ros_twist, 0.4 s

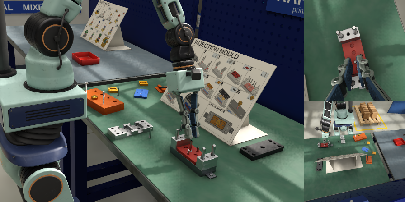R 363 -259 94, 0 -37 -93, -100 0 0, 12. Base. Camera -236 -913 548, 52 76 -39, 84 -54 8

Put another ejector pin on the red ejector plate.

twist: {linear: {x: -0.039, y: 0.157, z: 0.068}, angular: {x: 0.38, y: -0.01, z: -0.08}}
gripper: {position: 0.019}
cmd_vel: {linear: {x: 0.000, y: 0.000}, angular: {z: 0.000}}
